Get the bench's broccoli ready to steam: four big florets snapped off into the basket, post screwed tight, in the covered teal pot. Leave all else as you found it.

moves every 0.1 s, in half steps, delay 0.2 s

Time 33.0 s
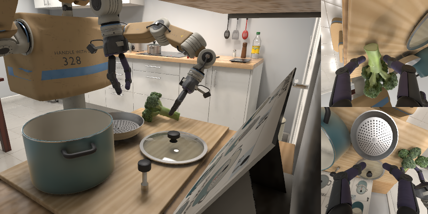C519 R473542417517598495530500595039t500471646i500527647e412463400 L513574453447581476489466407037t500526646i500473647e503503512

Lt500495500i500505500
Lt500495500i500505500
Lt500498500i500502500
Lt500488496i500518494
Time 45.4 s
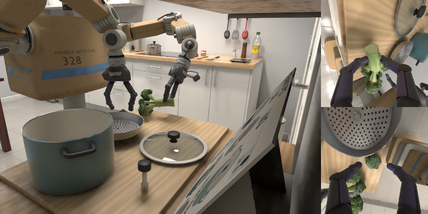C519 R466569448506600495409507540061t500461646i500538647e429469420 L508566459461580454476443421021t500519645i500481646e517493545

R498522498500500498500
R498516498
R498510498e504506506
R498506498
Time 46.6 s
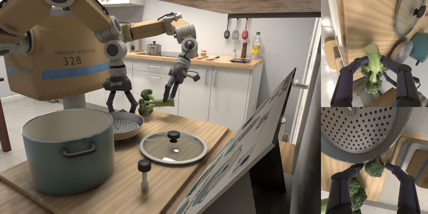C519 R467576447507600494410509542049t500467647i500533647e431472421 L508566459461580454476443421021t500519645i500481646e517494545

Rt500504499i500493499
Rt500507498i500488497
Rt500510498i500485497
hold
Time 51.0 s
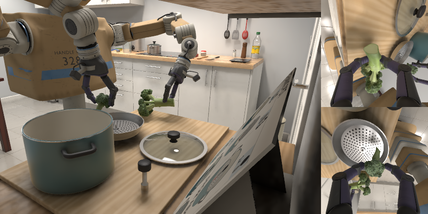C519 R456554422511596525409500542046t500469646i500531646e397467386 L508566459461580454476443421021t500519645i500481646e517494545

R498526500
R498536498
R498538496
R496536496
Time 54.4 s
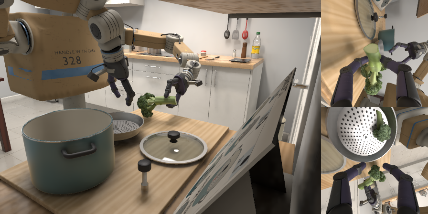C519 R475552427508589545439469573038t500472646i500527646e413479388 L509562451451525416477404484021t500518645i500480646e518523560

R558492524523540514500 L499502488468502502500
R550492520521534514500 L497502492478502502500
R537494517515526511500 L496500496488500501500
R523496512510518505500 L496498498494500502500
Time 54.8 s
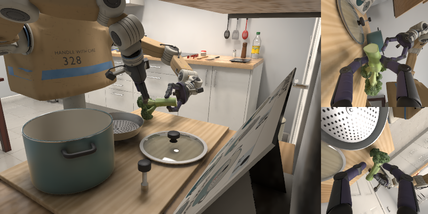C519 R491551433513580559471446579040t500472646i500528646e422486393 L509563448448501414479403512021t500518645i500480646e514535556

R513496507506512502500
hold
hold
R496496500
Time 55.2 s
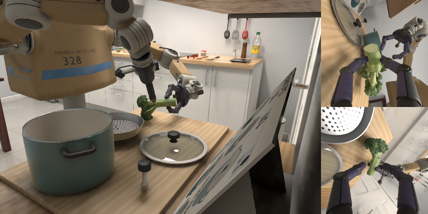C519 R495550435516577561481442579040t500472646i500528646e424489394 L509563448448498415480403515021t500518645i500480646e514536555

hold
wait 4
R494498500
hold
R494498500
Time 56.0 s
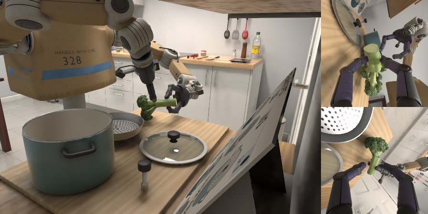C519 R495550435516577561481442579040t500472646i500528646e424489393 L509563448448498415480403515021t500518645i500480646e514536555

hold
hold
R496502504
R495506508500502500500t500505499i500493499
R495512514500504498500t500502500i500498500
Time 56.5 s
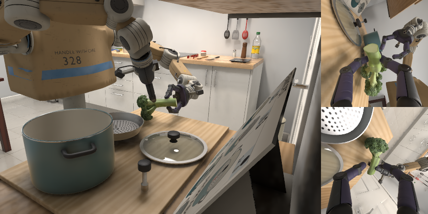C519 R494550435516577561481442579040t500472646i500528646e424489393 L509563448448498415480403515021t500518645i500480646e514536555

R495518520500506498500t500506499i500491498
R494522525500506498500t500499501i500501501
R494526525i500502501
R493526521500502500500
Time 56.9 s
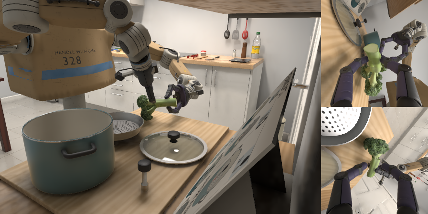C519 R494554438519577561483442580030t500476645i500522645e423492391 L509563448448498415480403515021t500518645i500480646e514536555

R495522520
R495518516
R495514512e504506502
R495510508
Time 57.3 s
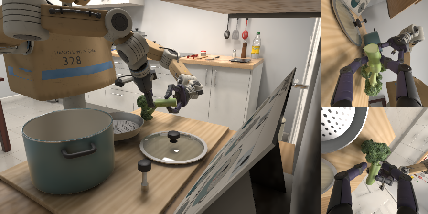C519 R494560443520577560484442580035t500474646i500525647e423496391 L509563448448498415480403515021t500518645i500480646e514536555

R496504506
hold
R496498500
Rt500505500i500495500 L496496500
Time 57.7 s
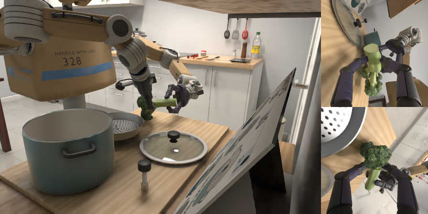C519 R494562444520577560484442580035t500474646i500526647e423497391 L509563448448498414480403515021t500518645i500480646e514537555

R496498500
Rt500506500i500495500
Rt500506500i500495500
Rt500505500i500495500
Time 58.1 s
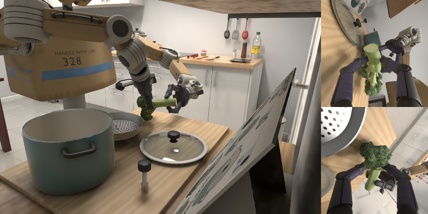C519 R494562444520577560484442580026t500479646i500521647e423497390 L509563448448498415480403515021t500518645i500480646e514537555

Rt500505500i500495500
Rt500505500i500495500
Rt500505500i500495500
Rt500501499i500498499
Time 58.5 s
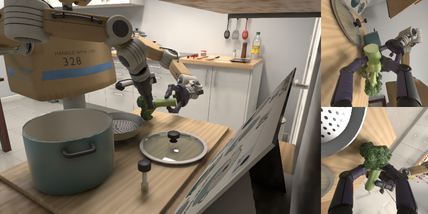C519 R494562444520577560484442580016t500484646i500517647e423497391 L509563448448498415480403515021t500518645i500480646e514537555

Rt500508496i500487494
Rt500516492i500475488
Rt500521490i500470484
Rt500520490
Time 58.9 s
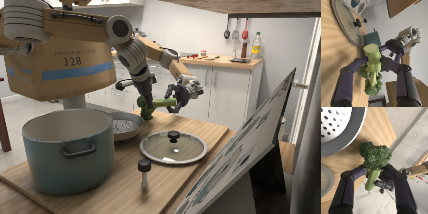C519 R494562444520577560484442580011t500486646i500515646e423497391 L509563448448498415480403515021t500518645i500480646e514537555

Rt500520490
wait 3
R494496498
R490496497
R486494497
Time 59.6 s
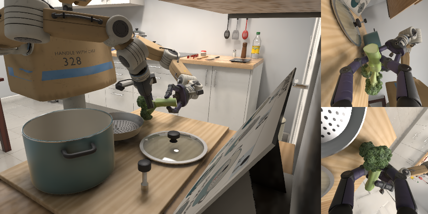C519 R494562444520577560484442580009t500488645i500514646e423497390 L509563448448498415480403515021t500518645i500480646e514537555

R484494497502500498500
R484496495
R482496495
R482496495500500502500
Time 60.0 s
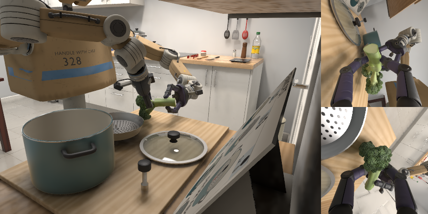C519 R492562444521577561483442579009t500488645i500513646e421497388 L508563447447497415481403515021t500518645i500480646e514537555

R484496495
R486496497
Li500543474
R488496499
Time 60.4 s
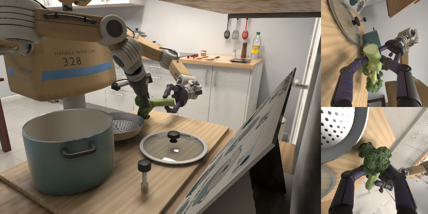C519 R491561443521577561483442580007t500488645i500512645e420497387 L507563447447497415481403515021t500518645i500480646e514537555

hold
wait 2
R488494497
R486494495
R484494495
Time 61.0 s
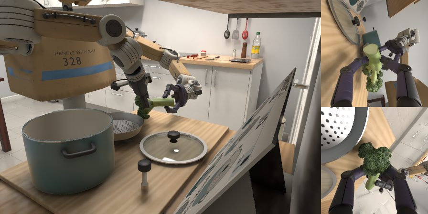C519 R490561443521577561483442580007t500488645i500511645e420497387 L507562447447497415481403515021t500518645i500481646e514537555

R484494497
R486494497
R486494497
hold
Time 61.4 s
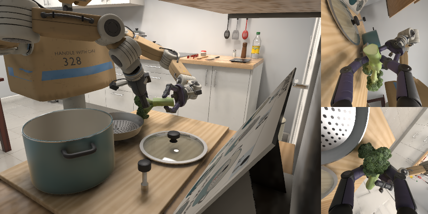C519 R490561442521577561483442580006t500488645i500511645e419497386 L507562447447497415482403515021t500519645i500481646e514537555

Lt500469483i500543472
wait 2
R490494499500500500500
R494496498
R498498500
R500498502
R502498502
